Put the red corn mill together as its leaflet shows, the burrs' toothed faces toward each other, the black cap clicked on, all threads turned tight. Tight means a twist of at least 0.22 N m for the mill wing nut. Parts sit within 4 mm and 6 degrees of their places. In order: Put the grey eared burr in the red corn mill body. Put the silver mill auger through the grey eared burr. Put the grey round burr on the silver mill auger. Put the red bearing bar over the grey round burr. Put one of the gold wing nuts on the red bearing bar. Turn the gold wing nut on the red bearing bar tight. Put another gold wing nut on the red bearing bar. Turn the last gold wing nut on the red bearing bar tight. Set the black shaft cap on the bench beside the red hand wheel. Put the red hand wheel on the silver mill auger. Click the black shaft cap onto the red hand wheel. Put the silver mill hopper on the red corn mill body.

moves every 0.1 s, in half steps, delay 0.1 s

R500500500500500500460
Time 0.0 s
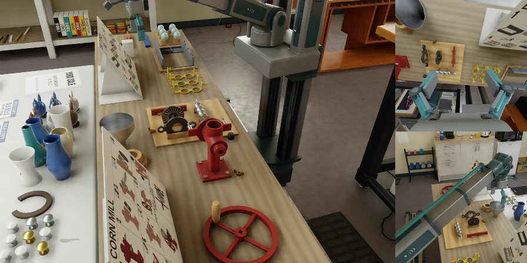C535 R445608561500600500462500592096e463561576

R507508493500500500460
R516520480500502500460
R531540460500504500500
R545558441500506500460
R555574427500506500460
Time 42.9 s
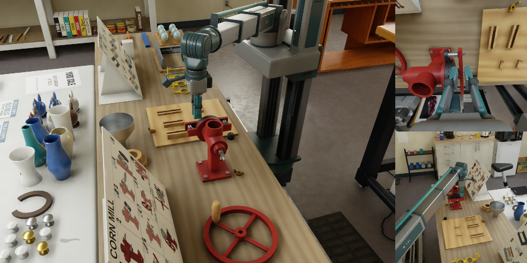C535 R499645489500600500477500597014e509593512

R422530559500540500500
R408554568500546500500
R406568572500550500500
R406574572500550500500
R406578572500550500500
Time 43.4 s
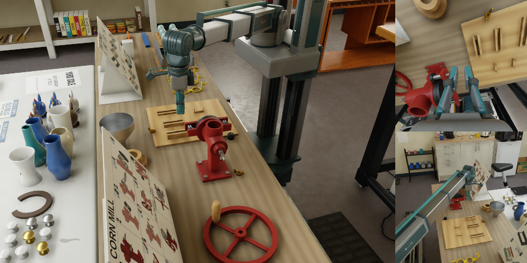C535 R486649499500600500500500600014e496597522

R405578570501548502500
R407578569501548502500
R410576567501546502500
R422566559500540500500
R438552548500532500500
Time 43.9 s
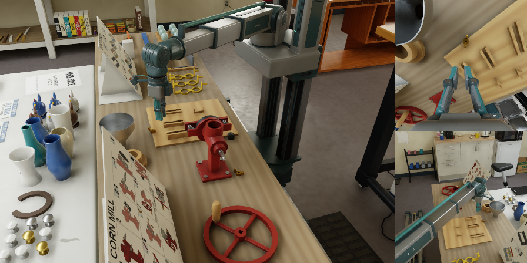C535 R465666515500600500537500593014e479611535

R461534531500522500500
R479518516
hold
hold
hold
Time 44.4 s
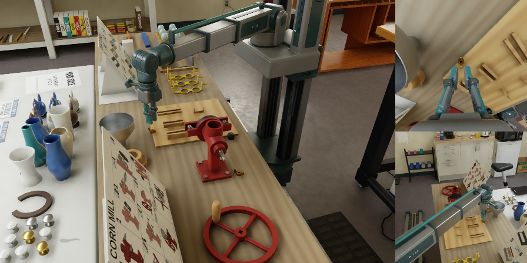C535 R456674521500600500551500586014e472618541

R500500500
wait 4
R500512500
R498526501
R498538501500498500500
R498542501
R500542500
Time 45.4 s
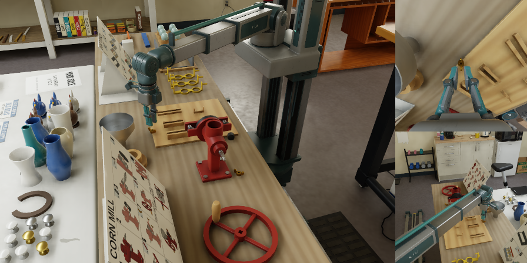C535 R456677521500600500551500586014e472620541

R500536500500498500500
R500524500
hold
hold
hold
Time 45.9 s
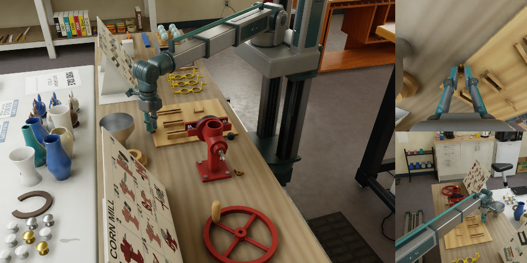C535 R456683522500600500550500587014e472626541

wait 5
R500500500500500500486
hold
hold
hold
hold
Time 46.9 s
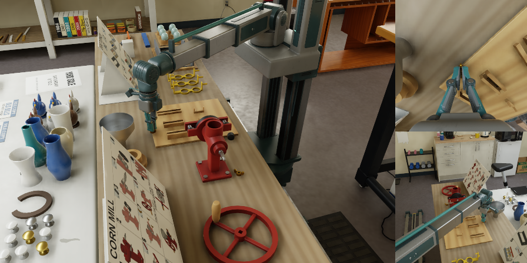C535 R456683522500600500550500587004e472626541

hold
R500490500
R500468500
R503446498493498500500
R508428494483496499500
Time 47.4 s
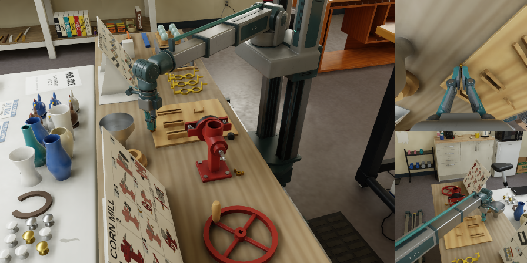C535 R456681522500600500550500587004e472625541

R521426488463492498500
R535436484443488497500
R546452479426484497500
R554464476416482496500
R556474475411482497500
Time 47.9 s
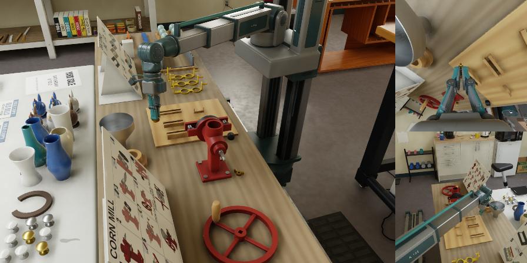C535 R462668519503595468544528586004e476615553

R556478475410482495500
R557478474408482496500
R554478473408482496500
R558480471408482496500
R557482470411482496500
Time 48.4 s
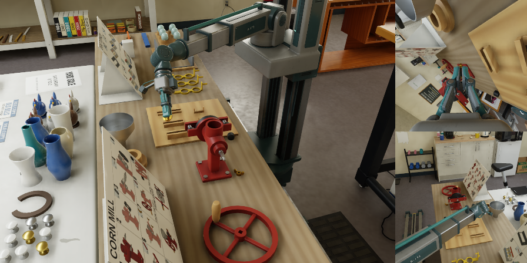C535 R473663513513558419535573558004e483628575

R557482462413484495500
R555482449418486497500
R549486441433488497500
R537492440456492498500
R523496451
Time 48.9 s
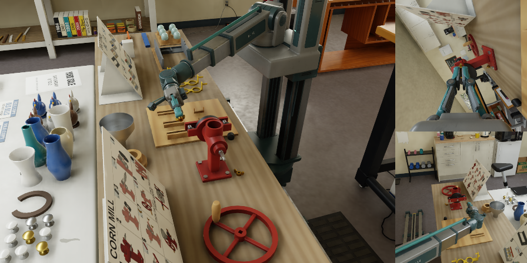C535 R484660505523510403533593517004e488650578

R512500471
hold
R502500496
hold
hold
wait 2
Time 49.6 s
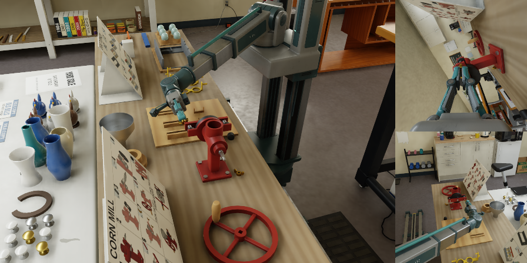C535 R487659499525500403533594509004e489654572

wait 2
R512496497
R522492493497500499500
R523492487
R516496485
R508500483
R505500482503500493500
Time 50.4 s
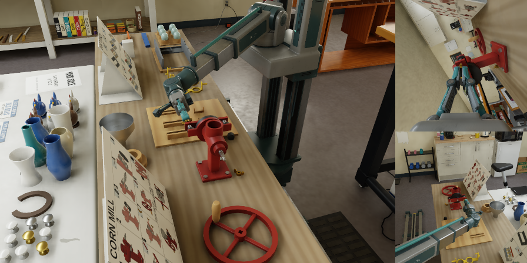C535 R490658497525499403533594508004e492654571

R504500488512498456500
R501500494523498412500
R501500494530498379500
R499500496536500366500
R499500496535500361500
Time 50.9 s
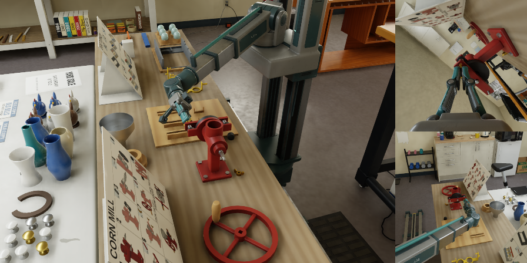C535 R491659495525500403571568518004e492654569

R499500496534500367500
R500500500524500402500
R499500503514500445500
R498500504
hold
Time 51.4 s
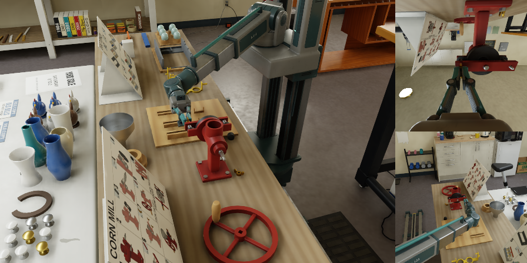C535 R491659495525500403597503525004e492654569

hold
hold
R500500500500500500510
R498500501500500500507
R498500511
R496500519
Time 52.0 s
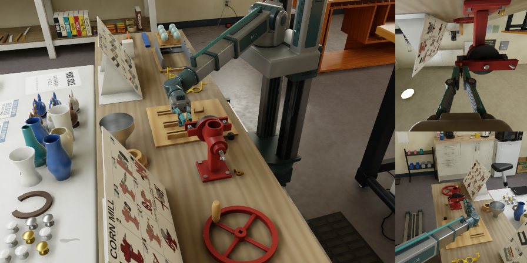C535 R490659495525500403597500525012e492654569

R496500519
hold
hold
hold
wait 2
R488500496499500498487
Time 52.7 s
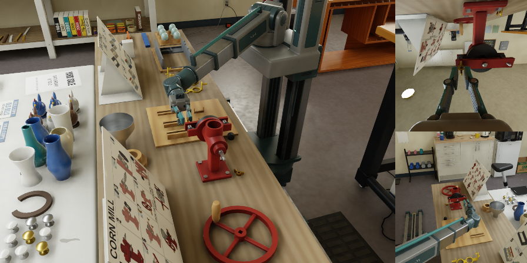C535 R490659498525500403597500525013e492654572

R476500492501500497500
R468500488
R470500484
R484500479
R494504477
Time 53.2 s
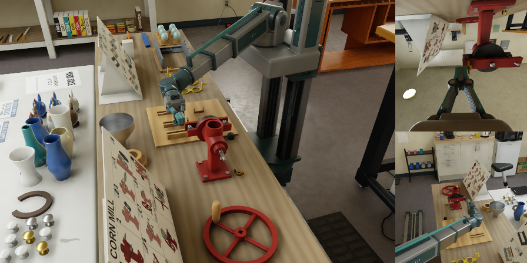C535 R486658496525499403597499525000e488654570

R501520483499500506500
R503538491496502512500
R520536501495502518500
R540524510496500519500
R558512515496500519500
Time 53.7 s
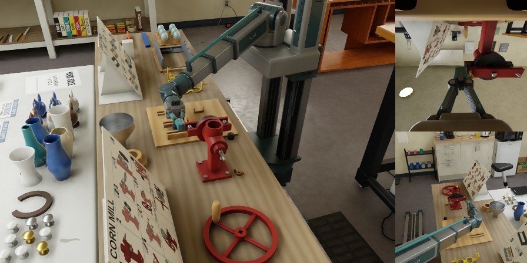C535 R486663494524499403597506524000e488658567

R562506517496500519500
R552488513494500521500
R534464508494500521500
R518446505494500521500
R512440504494498521500
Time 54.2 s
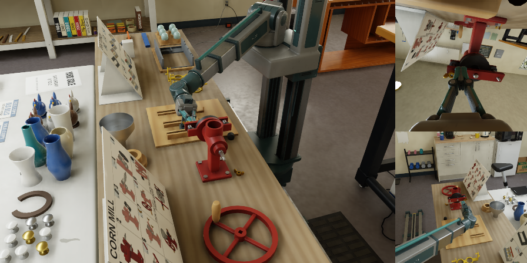C535 R496662496524500403595520523000e497657570

R492448498494500521500
R467464491494500521500
R447474485493500519500
R440480485493500519500
R445500486493500519500
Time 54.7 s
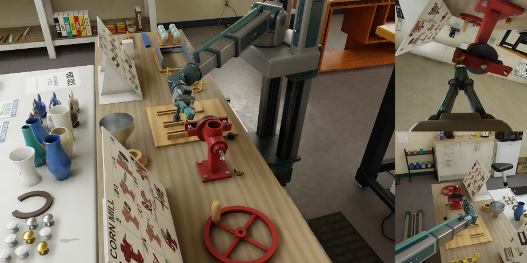C535 R492653495525500403591534523000e495649569

R459528489494500521500
R469550489496500519500
R473556492496502519500
R496552498496502519500
R524544508494500521500
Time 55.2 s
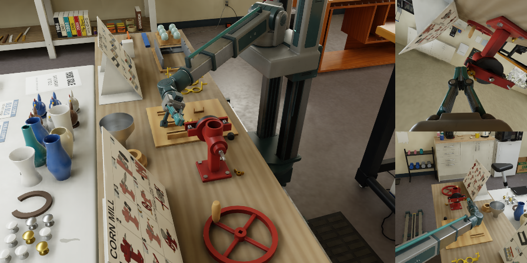C535 R484659493525499403585547521000e487653567

R547538512494500521500
R555532514494500521500
R552512513496500519500
R545482511496500519500
R543460510496500519500
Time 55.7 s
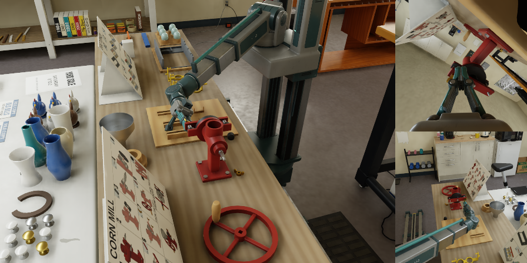C535 R492665495524499403578560519000e494660569

R538452511494498521500
R516450506494498521500
R486452497494500521500
R465452490494500521500
R456454488494500521500
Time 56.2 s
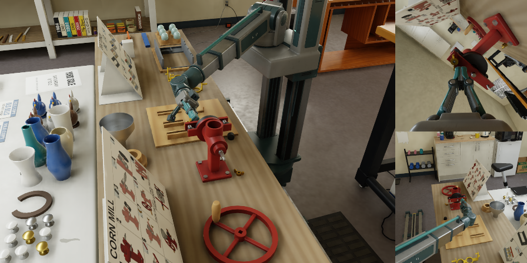C535 R497657496525500403569570517000e498652570

R453478488494500521500
R451506487493500519500
R451530487493500519500
R452538486495500518500
R473546492496502519500
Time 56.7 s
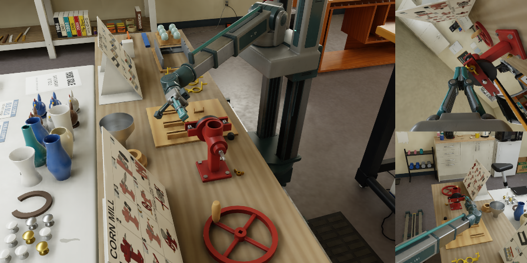C535 R487654494525499403558581514000e490650567

R503550501496502519500
R526554507494500521500
R534556508494500521500
R540534510496500522500
R548506511496500519500
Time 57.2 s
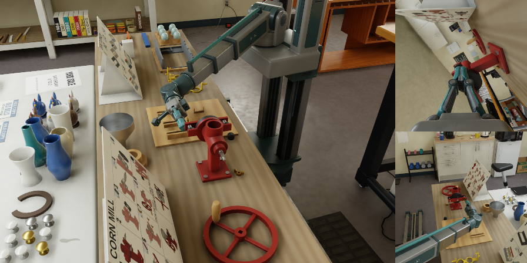C535 R488664494524499403546588511000e489658567

R555482514496500519500
R555474514496500519500
R537462509494500521500
R509450503494500521500
R491440497494500521500
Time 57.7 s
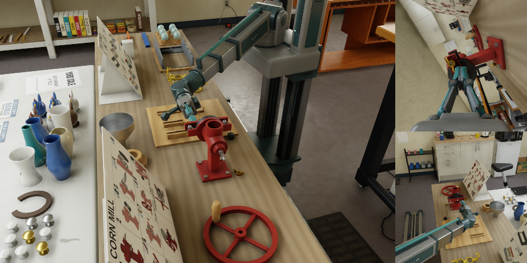C535 R497661496524499403533594508000e498656570

R482438495494498521500
R468456492494500521500
R455486489494500521500
R442504485493500519500
R441512484493500519500
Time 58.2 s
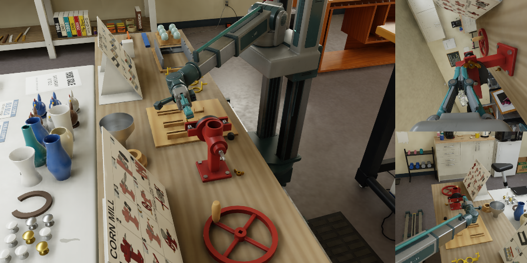C535 R492652494525500403519598505000e495648569

R456528488496500519500
R481546493496500519500
R497560499496500519500
R506564501494500521500
R521550506494500521500
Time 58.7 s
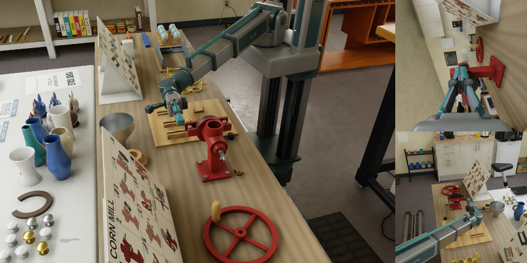C535 R485659493525499403505600501000e487654566

R540526510494500521500
R556510516496500519500
R560504515496500519500
R549484513496500519500
R532460508494500521500
